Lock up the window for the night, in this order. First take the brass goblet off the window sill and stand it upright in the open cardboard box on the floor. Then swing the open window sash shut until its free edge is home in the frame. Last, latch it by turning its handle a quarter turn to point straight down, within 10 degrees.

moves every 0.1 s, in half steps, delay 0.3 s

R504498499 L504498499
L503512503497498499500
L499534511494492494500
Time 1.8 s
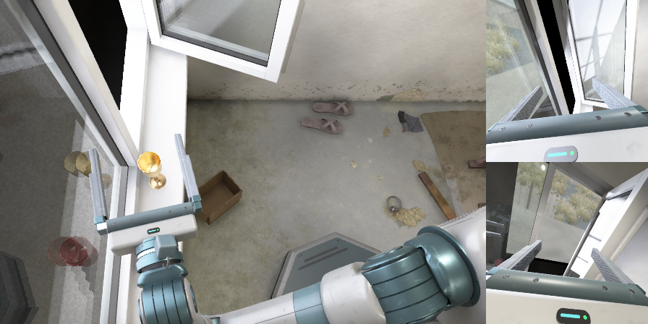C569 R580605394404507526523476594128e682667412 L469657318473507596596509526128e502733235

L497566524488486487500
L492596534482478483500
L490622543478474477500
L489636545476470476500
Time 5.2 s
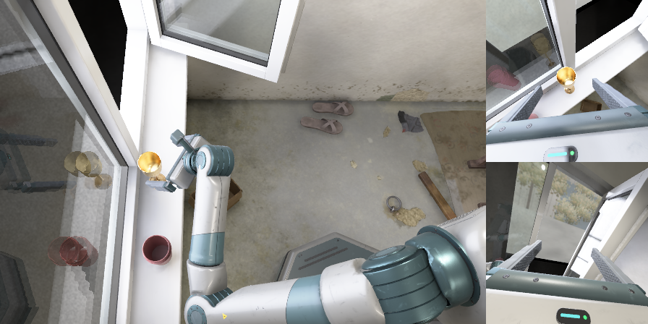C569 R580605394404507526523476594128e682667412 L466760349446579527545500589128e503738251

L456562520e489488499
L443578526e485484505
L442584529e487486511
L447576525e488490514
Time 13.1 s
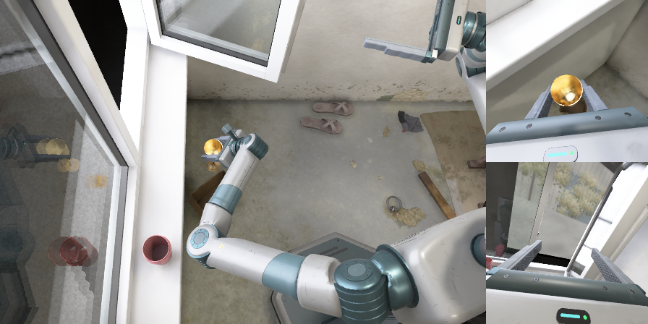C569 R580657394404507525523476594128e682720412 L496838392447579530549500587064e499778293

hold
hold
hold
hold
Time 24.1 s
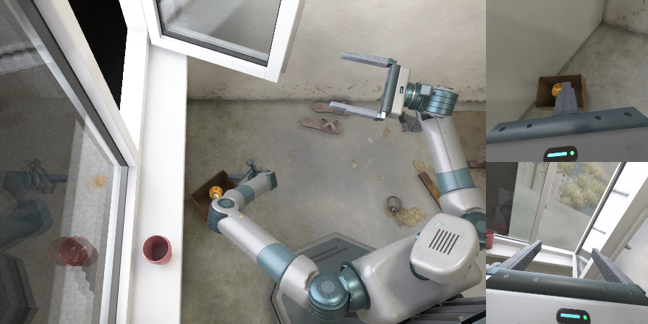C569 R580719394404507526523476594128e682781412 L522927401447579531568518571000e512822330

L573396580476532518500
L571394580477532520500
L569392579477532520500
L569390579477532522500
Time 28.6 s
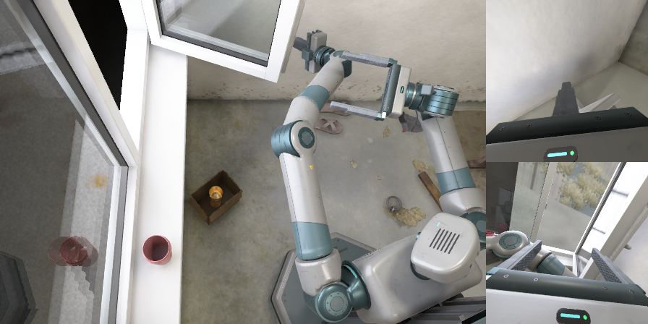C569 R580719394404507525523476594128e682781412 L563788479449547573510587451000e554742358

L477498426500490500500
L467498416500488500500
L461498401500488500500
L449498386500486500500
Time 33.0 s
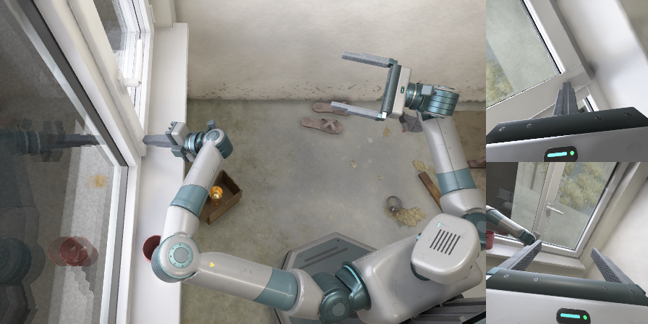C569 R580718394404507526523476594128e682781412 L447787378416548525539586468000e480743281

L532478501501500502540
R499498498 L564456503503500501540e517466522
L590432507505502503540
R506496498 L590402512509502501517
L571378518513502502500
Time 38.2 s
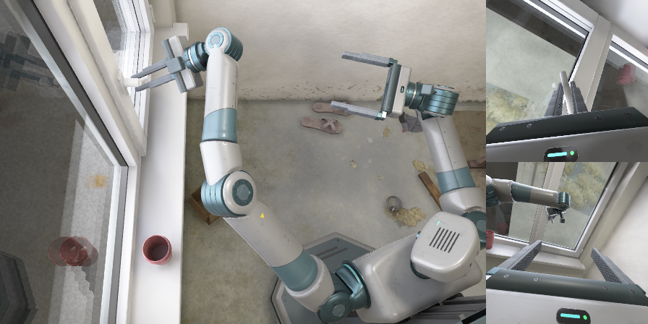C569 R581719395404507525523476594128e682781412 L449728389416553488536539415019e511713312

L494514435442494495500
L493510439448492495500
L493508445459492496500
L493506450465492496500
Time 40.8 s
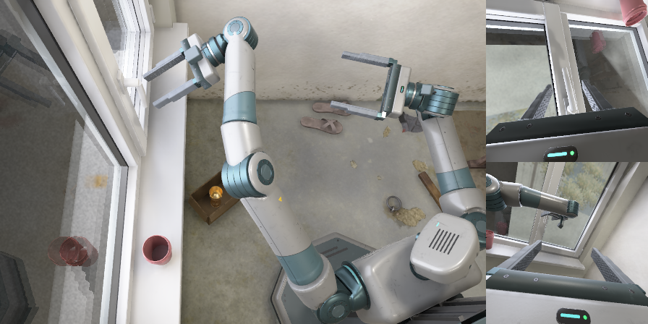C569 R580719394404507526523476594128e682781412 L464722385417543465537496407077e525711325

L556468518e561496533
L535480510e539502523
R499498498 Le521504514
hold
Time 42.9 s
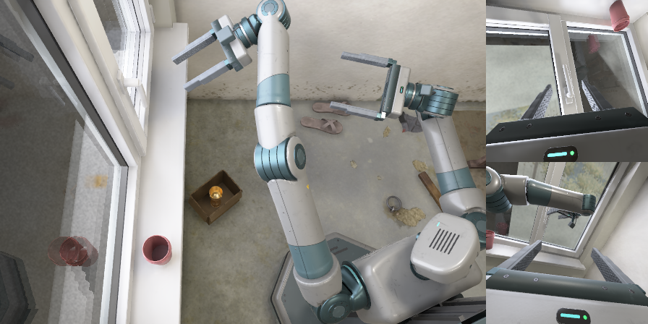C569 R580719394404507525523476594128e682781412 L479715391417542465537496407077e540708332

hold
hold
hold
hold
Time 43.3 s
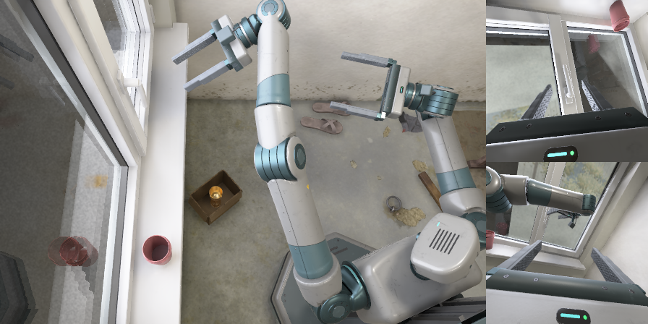C569 R580719394404507525523476594128e682781412 L479715391417542465537496407077e540708332

done
